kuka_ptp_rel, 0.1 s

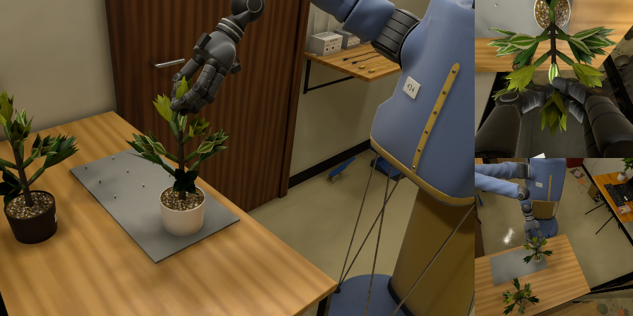R joints 122 38 -100 122 -66 -14 71, 793 -55 345, 66 23 -72, -26 96 7, 0, tips 0 -11 175, 15 6 176, -15 12 178. Torso joints 624. Base. Camera 1019 827 772, -33 -78 -53, -93 36 4

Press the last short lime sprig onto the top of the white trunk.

PTP_REL {A1 0.00, A2 -0.06, A3 0.01, A4 -0.04, A5 -0.01, A6 0.00, A7 0.01}
